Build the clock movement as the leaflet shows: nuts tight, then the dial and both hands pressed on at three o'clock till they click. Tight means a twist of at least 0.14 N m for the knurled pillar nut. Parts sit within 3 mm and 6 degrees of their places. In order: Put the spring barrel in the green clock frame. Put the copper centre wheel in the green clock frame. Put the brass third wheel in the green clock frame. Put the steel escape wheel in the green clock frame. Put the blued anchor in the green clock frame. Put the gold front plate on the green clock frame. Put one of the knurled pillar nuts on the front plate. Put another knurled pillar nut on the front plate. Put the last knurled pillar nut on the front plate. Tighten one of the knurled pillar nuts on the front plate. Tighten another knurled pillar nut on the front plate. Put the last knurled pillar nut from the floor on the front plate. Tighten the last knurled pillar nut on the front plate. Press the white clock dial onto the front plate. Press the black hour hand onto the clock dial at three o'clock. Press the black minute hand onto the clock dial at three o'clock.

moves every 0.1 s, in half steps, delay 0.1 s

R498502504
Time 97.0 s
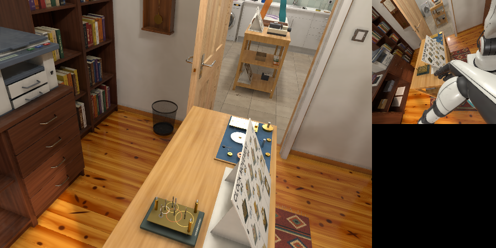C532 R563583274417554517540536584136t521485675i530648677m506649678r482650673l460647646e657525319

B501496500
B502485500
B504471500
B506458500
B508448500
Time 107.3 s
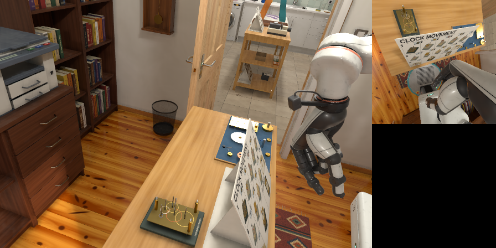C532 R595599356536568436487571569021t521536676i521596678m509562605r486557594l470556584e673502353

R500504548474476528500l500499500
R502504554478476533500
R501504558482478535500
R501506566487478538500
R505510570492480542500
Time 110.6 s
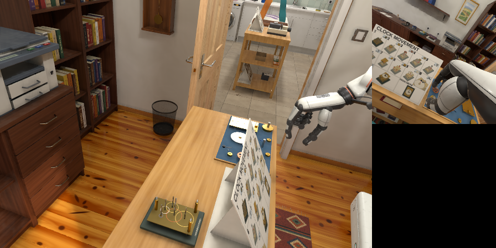C532 R617621438484598487406489533022t521536676i521597678m509562606r486557594l469555584e666502361

hold
R498504517501508494500
R502504534501516489500
R506506552500526484500
R508506568501534479500
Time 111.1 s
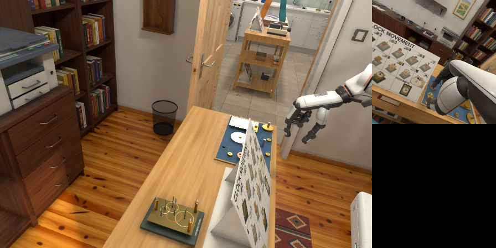C532 R618622443488599488409494541022t521536676i521597678m509562606r486557594l469555584e666502361

R507508573501536476500
R507506573500536477500
R506506569498534478500
R507506566498532478500
R507508566497532480500
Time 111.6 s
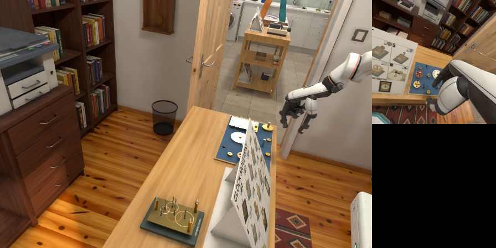C532 R622624462505599485428513568022t521536676i521597678m509562606r486557594l469555584e664503368

R507508566497532480500
R508510571494534479500
R509512575492538481500
R510516577491538479500
R511516575488538479500
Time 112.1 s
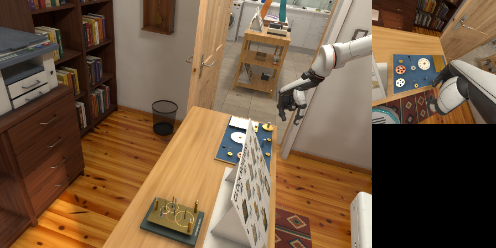C532 R626626481515595473458531585022t521536676i521597678m509562606r486557594l469555584e659507384

R511516575487538480500
R512518572488536484500
R511522565489532486500
R512524557489528486500
R508524542491522489500
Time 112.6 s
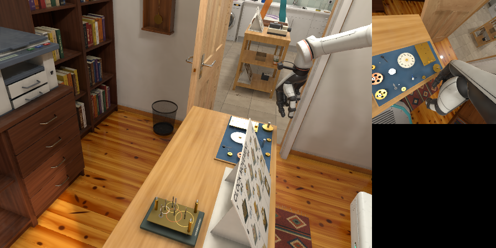C532 R630630499516588455493547588022t521536676i521597678m509562606r486557594l469555584e652520406

R504524527495514494500
R500516513498506497500
hold
hold
hold
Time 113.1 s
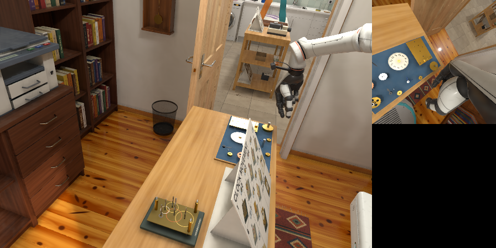C532 R631633504515585450503551586022t521536676i521597678m509562606r486557594l469555584e650528416

hold
R494508515509500495500
R493516533517498489500
R492526550526496482500
R494536566534492475500
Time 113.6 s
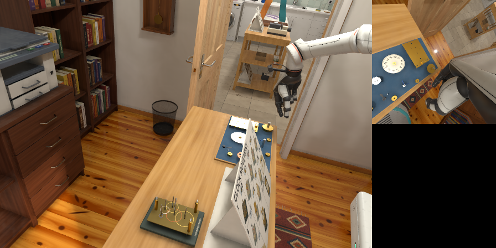C532 R631636509520588457505543590022t521536676i521597678m509562606r486557594l469555584e648528416

R490544574539490472500
R490552577540488470500
R489560576539484472500
R490564567536484474500
R491558546526488482500
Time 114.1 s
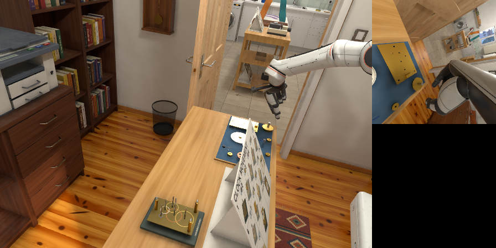C532 R632649531545588490502511599022t521536676i521597678m509562606r486557594l469555584e640538421

R493548526515492490500
R496526511509496495500
R498510504
R497502502503498500500
hold
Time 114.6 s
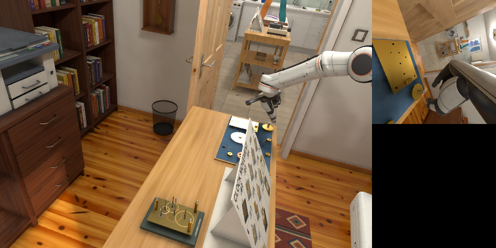C532 R631656536552586501498500600022t521536676i521597678m509562606r486557594l469555584e636545425

hold
R497502500
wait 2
R496516498
R496530498
R496538498
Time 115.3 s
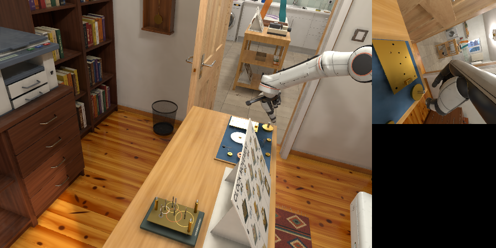C532 R631657536551586501498500600022t521536676i521597678m509562606r486557594l469555584e636545425

R497536500
R497532500
R497526500
R497514500
hold
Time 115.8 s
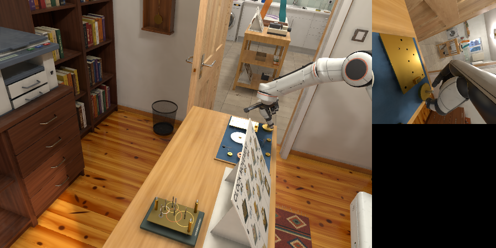C532 R631666536551586501498500600022t521536676i521597678m509562606r486557594l469555584e635549427

hold
hold
Rt500502500i500497500
Rt500504500i500495500
Rt500504500
Rt500504500i500495500
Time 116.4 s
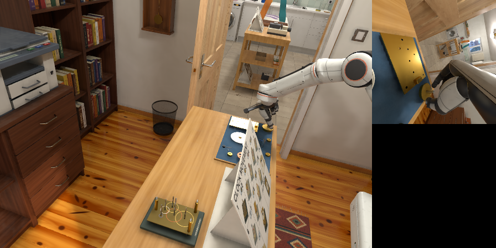C532 R631667536551586501497500600018t521538676i522594678m509561606r486557594l469555584e635550427

Rt500503500i500495500
Rt500503500i500495500
Rt500503500i501495500
Rt500504500i501495500
Rt500504500i501495500
